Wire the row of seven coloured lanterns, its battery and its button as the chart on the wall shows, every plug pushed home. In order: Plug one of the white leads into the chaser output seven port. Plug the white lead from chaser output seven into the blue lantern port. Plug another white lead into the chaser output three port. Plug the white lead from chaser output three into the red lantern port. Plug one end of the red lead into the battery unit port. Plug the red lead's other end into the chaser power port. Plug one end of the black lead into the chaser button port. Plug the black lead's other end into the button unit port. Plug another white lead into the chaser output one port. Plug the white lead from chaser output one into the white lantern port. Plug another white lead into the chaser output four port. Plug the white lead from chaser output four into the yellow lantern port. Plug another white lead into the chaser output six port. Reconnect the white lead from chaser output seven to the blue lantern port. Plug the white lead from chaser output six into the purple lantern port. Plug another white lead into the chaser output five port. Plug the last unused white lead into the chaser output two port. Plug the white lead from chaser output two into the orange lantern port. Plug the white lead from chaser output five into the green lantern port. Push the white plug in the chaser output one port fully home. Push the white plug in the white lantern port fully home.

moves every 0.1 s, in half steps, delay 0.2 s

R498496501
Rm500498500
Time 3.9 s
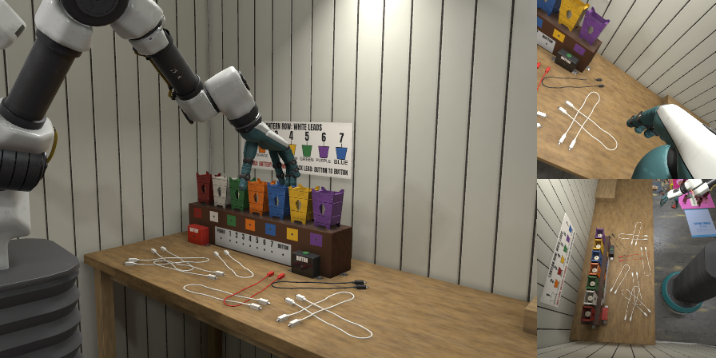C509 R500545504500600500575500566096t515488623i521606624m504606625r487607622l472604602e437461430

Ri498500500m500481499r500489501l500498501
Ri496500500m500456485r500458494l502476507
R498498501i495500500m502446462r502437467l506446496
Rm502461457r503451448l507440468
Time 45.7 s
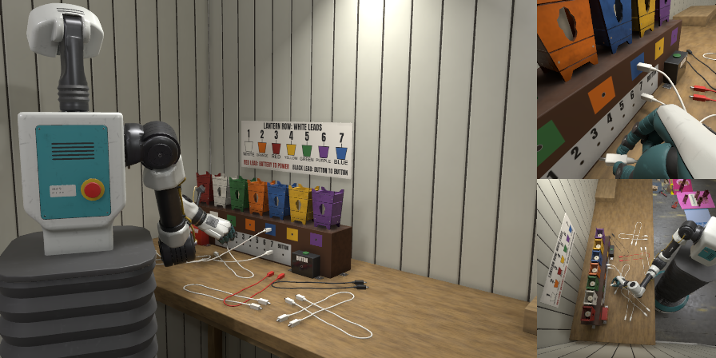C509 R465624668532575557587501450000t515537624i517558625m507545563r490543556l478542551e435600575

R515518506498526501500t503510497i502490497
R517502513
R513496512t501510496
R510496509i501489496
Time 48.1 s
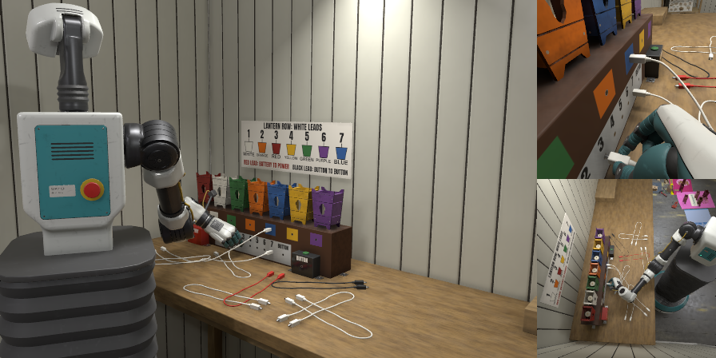C509 R473629674543577548575500433000t516538624i516558625m507545563r490543556l478542551e434590589

R507496510
R509496513
R511496514
R511496514
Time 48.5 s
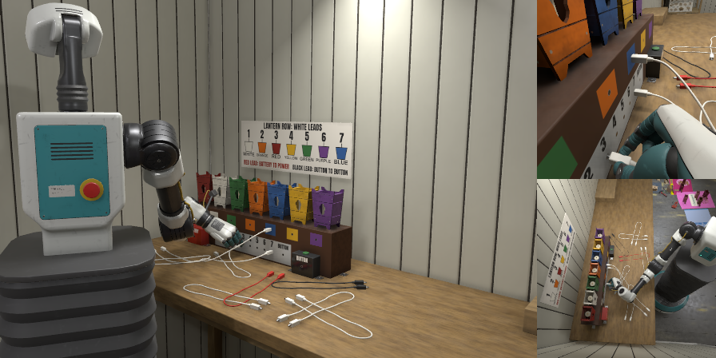C509 R473629675543577548574500433000t515538624i516559625m507545563r490543556l478542551e434589591

R509496513
Rt507522490i505475489
hold
hold
R501496502t503511496i502487495
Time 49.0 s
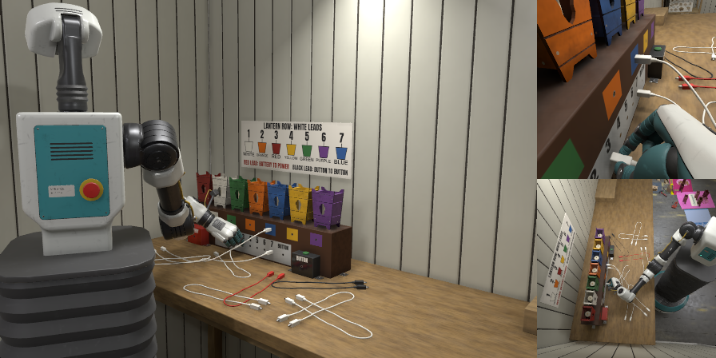C509 R474628676543577547574500433000t514539623i516559626m507545563r490543556l478542551e434588592

R499496498500500500500t499500500i500499500
R499496498t500498500i500502500
Rt500496500i500504500
R497494497t501493500i500506499m500500502r500499502l500499501
R493490494t501493501m500497504r500497503l501497503
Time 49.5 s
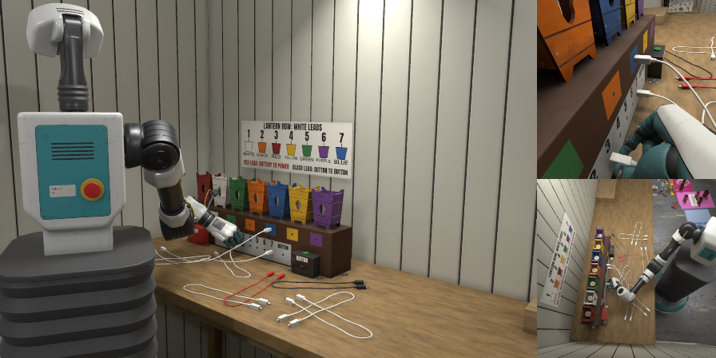C509 R474628676543577547574500433002t514536624i515561626m507545563r490543556l478542551e434588591

R484478483i500502500m500500505r500498506l501498505
R477466472501498498500m500498505r500499504
R475456472493488496500m500500507l500500502
R477454479486476492500r500500502l500501503
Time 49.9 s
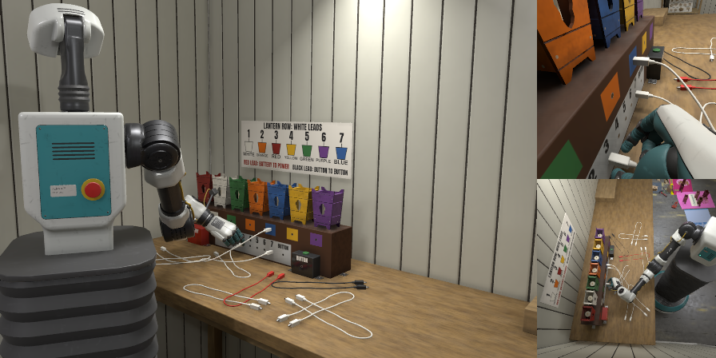C509 R472626674543577548575500433011t515529624i516566625m507544567r490540561l479539555e433591588

R480460484481464486500i499499500r500500502
R484470489476458483500m499501502r500500502l500500502
R487476494474454482500r500500502l500500501
R487480494474452482500m500500501r500500502
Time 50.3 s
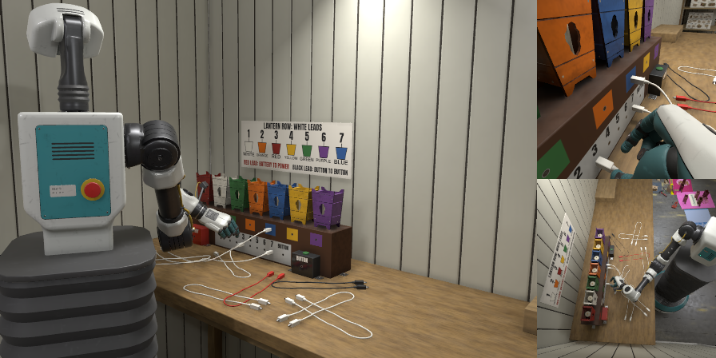C509 R467617670539579547586487452011t515528624i515566625m507543573r490540563l478540558e434597580

R486484492474454482500r500500502l501500501
R486484490472454481500
R484488489473454480500
R484490489475454480500
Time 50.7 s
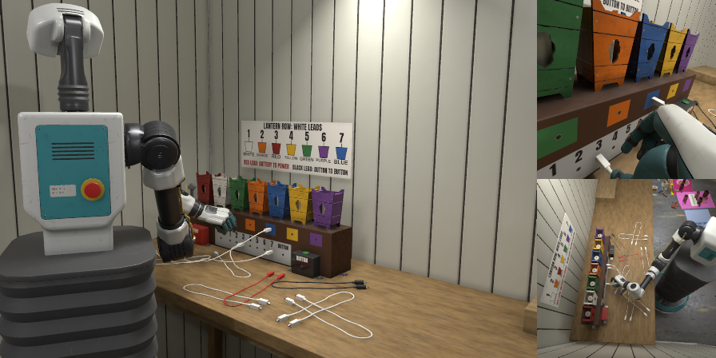C509 R464614669534584543594468489011t515528624i515565625m506543574r490540566l479540559e436601573

R482492489475454480500
R485494487475454480500
R483496487473454478500
R481496486475454478500
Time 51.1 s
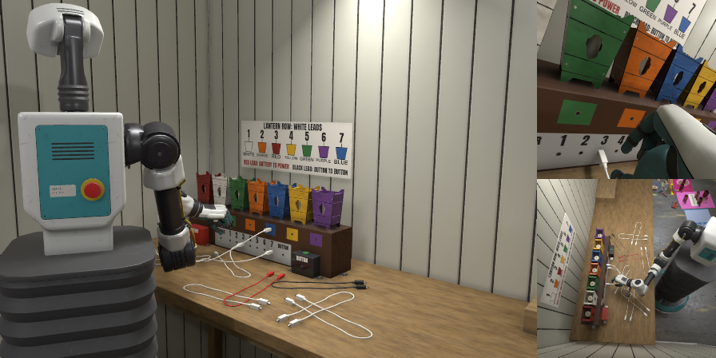C509 R461613666532587537585456529011t515528624i515565625m507543574r490540566l479540559e439605564

R481500486475454478500
R481500486476454476500
R479502486476454476500
R480504484478454477500
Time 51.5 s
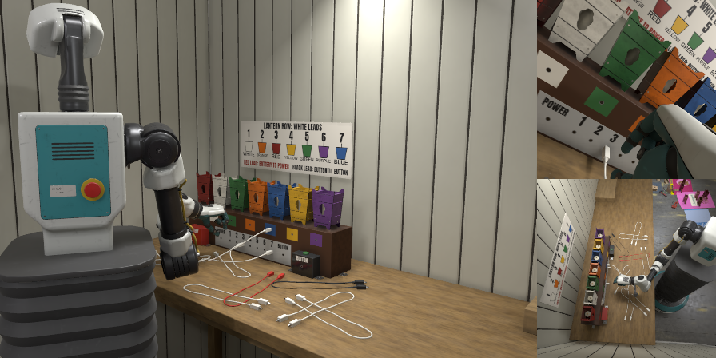C509 R457613663535588532561453564011t515528624i515565625m507543574r490540566l479540559e442607557

R480506484478452477500
R480508484478454477500
R478512483478454475500
R476514481478454475500
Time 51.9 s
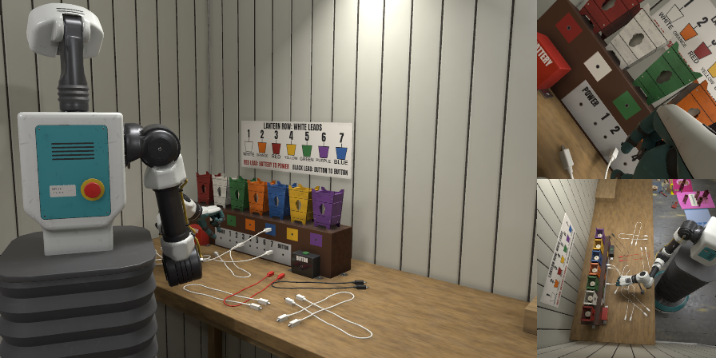C509 R453614660540587530525458587011t515528624i515565625m507543574r490540566l479540559e445608550

R478516481478454475500
R478520481481454474500
R478526481481452474500
R478528481480452475500
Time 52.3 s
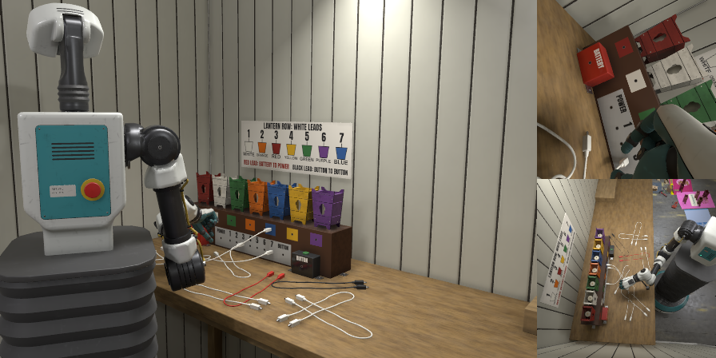C509 R449618656547583531486472595011t515528624i515565625m507543574r490540566l479540559e448609544

R481530480482456476500
R484532483485462479500
R487528486488470484500
R489520488491476487500
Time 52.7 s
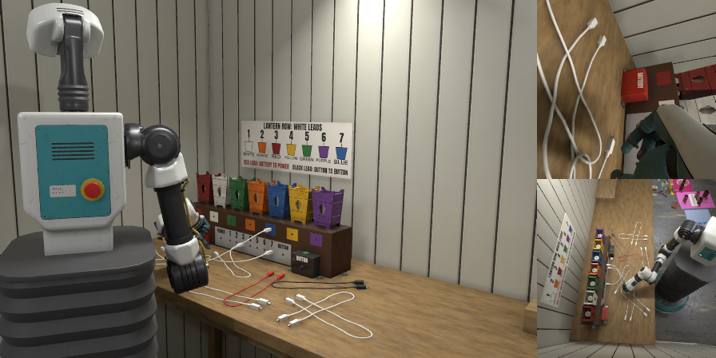C509 R445625652550578537451491587011t515528624i515565625m507543574r490540566l479540559e450609540

R493510494495486494500
hold
hold
hold
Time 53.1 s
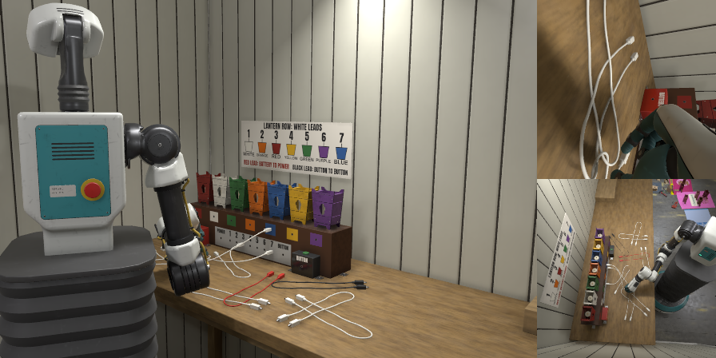C509 R443629651550576540438500579011t515528624i515565625m507543574r490540566l479540559e451609539

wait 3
R498498499
hold
hold
R498478514499486498500
R500460529499470496500
R505456541499460498500
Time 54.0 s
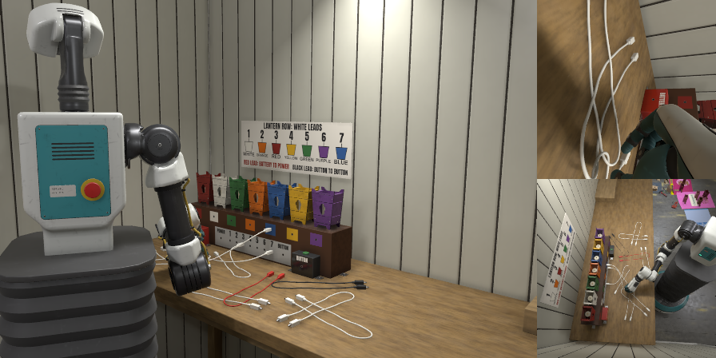C509 R443629651550577540437500578011t515528624i515565625m507543574r490540566l479540559e453608540

R506462545497452497500
R506472545495448496500
R507482542493448496500
R512490537494448498500
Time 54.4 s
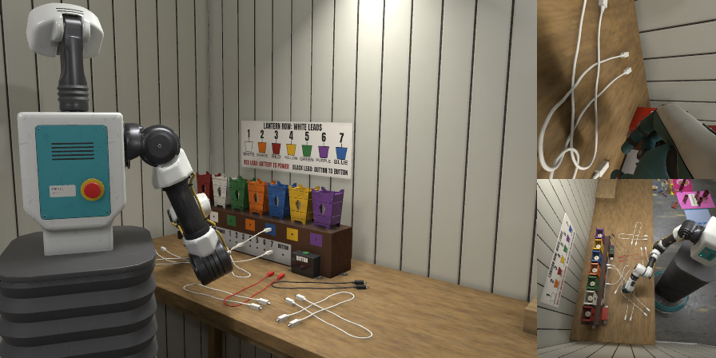C509 R444621661537576553416503554011t515528624i515565625m507543574r490540566l479540559e471600552

R517496534496446501500
R523502528497446503500
R528510519498448506500
R533522510500452506500
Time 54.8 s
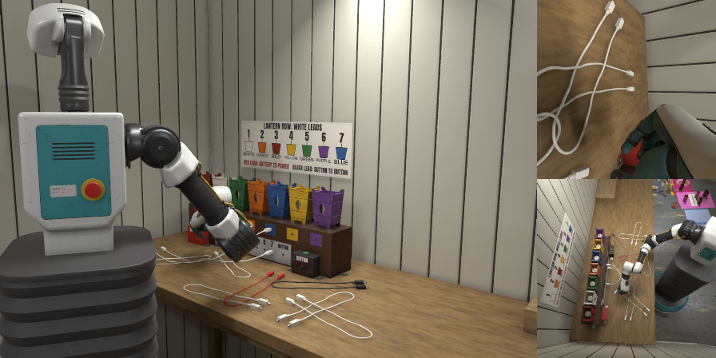C509 R447620669516578561402506517011t515528624i515565625m507543574r490540566l479540559e484587563

R535530500502460507500
R531534492502470507500
R524530490502480507500
R510518493501488504500
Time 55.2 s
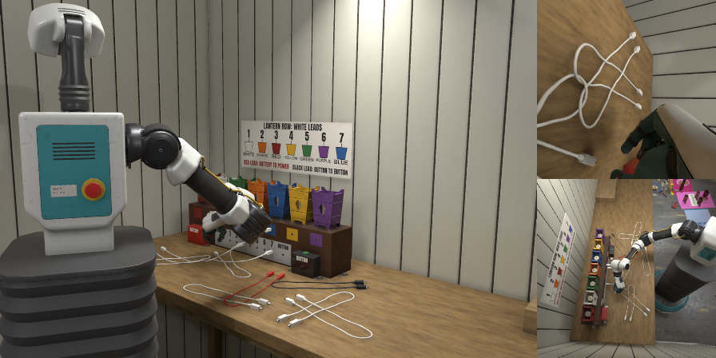C509 R453626671492577563401502484011t515528624i515565625m507543574r490540566l479540559e489580568

R501504496500496500500
hold
hold
hold
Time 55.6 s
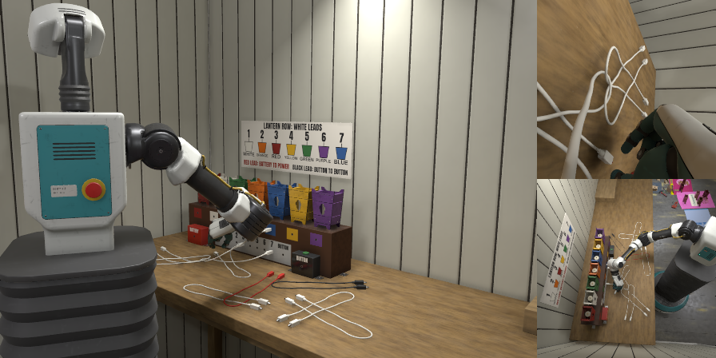C509 R455629670485577563403500477011t515528624i515565625m507543574r490540566l479540559e488580569

R496508499
R492520500
R491524502
R493522502
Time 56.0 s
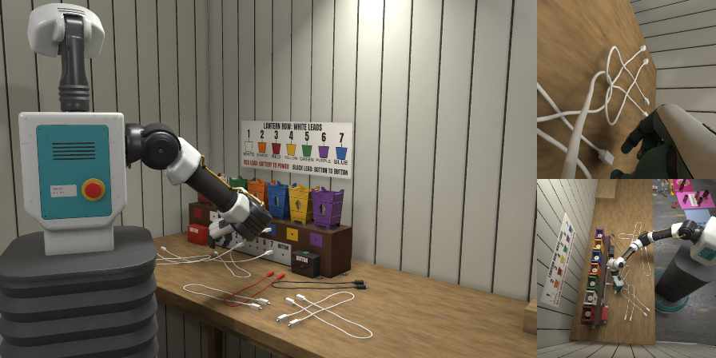C509 R455631670485577562403500477011t515528624i515565625m507543574r490540566l479540559e487582569

R496518501
R496512501
R498506499
R499502498
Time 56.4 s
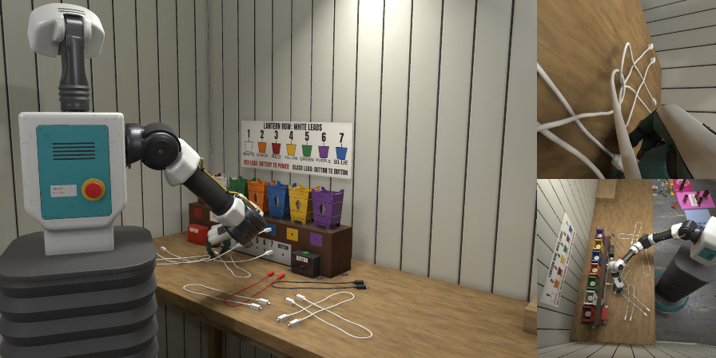C509 R454636671485577562403500477011t515528624i515565625m507543574r490540566l479540559e484584570

hold
Rt501500500
Rt501505500i501495500
hold
Rt501506500i501495500
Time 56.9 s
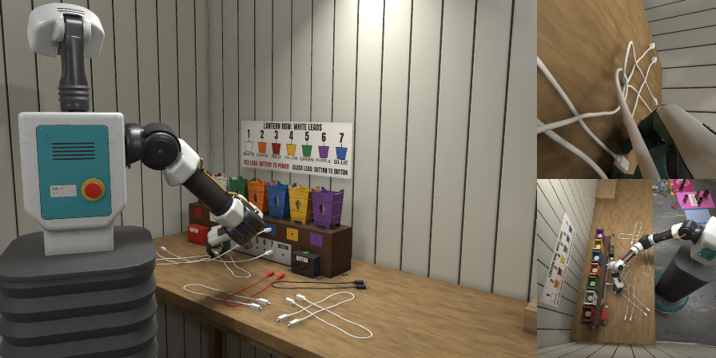C509 R454636671485576563403500477010t514529625i515564626m507543574r490540566l479540559e483584570

Rt501505500i501493500
Rt500505500
R502502499t500505500i501491499
Ri502490499
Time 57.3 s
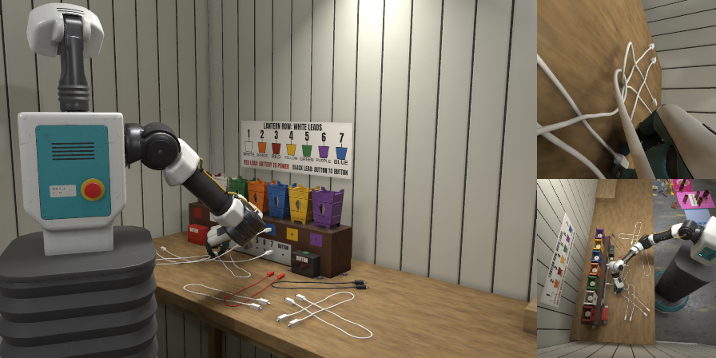C509 R453636671485576563403500477002t515535625i515562627m507543574r490540566l479540559e483584570

Rt501504498i502490497m500500499
Rt501510496i502486495m500500497r500500498l500500498
Rt502514495i503482493r500500497
Rt501514495m500500497r500500497l501500497
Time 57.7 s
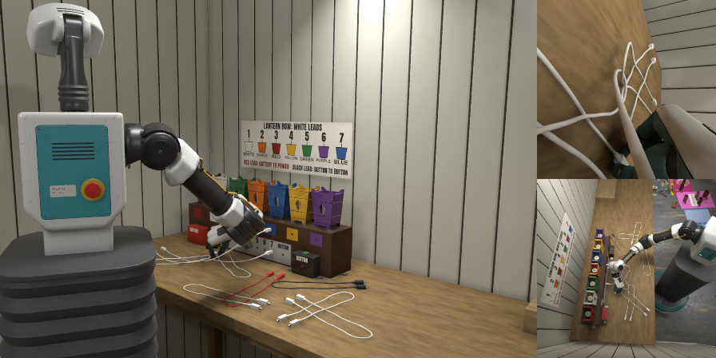C509 R453636671485576563403500477000t515537624i515559627m507543573r490540565l479540559e484584570

Rm500500497r500500497
Rm500500497r500500497l501500498
Rm500500497r500500497l500500498
hold
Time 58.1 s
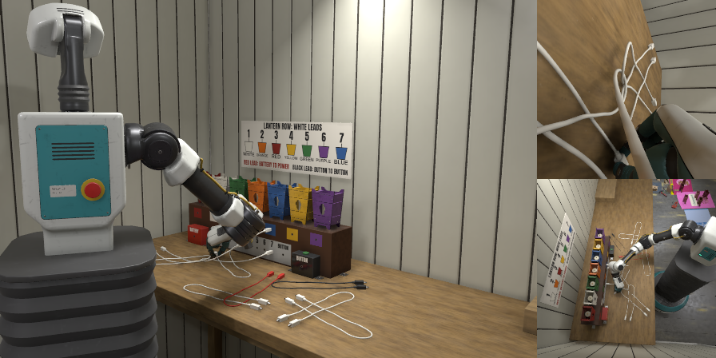C509 R453636671485576563403500477000t515538624i515559627m507544569r490540561l479540556e484584570

Rm500500497r500501497l500500498
hold
R500500500t502515494i504479492m500500497r500501498l500501498
R500488500t502522491i505473488
R497472503t502523491i505472488m500501498r500501499
R485448516500506500500t502520493i503476490m500501498l500501499
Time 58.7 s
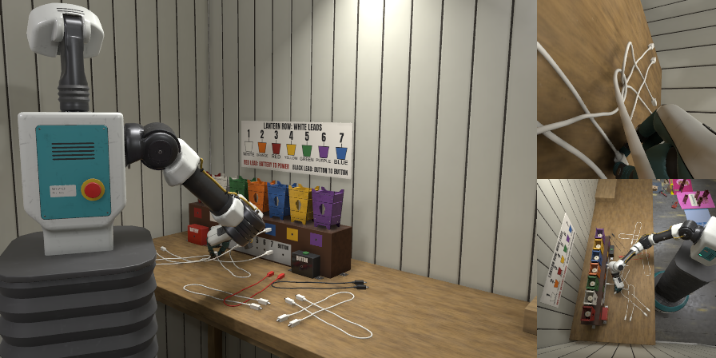C509 R453636671485577563403500477000t515538624i516559627m507544565r490541558l479540552e484584570

R472432531502514499500t502513496i502483494r499501499
R460424545502522499500t502511496i502486495r499501499l500501499
R449430554502530499500
R438442563502538499500t502513496r500501499
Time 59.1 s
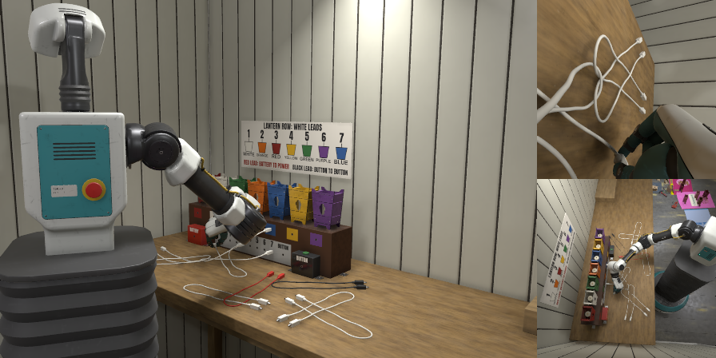C509 R450625676490576564401501484000t515537624i516558626m507545563r490542557l478542551e482584573

R430456567502544501500t502516495i502483494
R423466569502552501500t502518493i503481492
R422476569502556499500t503521492i504479491
R422480567502558501500t503523491i505476490
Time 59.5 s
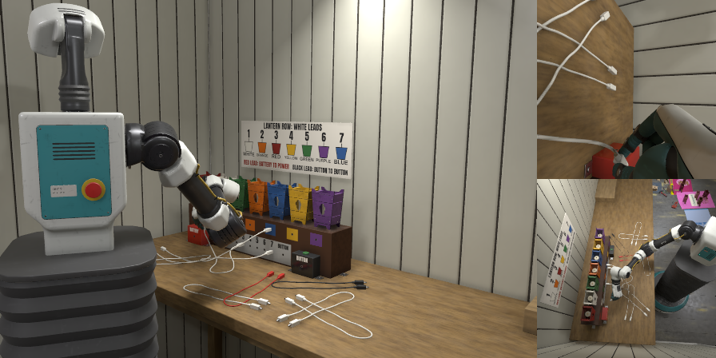C509 R437614690509576564401500514000t515537624i516558626m507545563r490543556l478542551e459591582

R426484562500558500500t503524490i503474488
R437484559500552500500
R450484556501544498500
R480488540501526498500t504524490
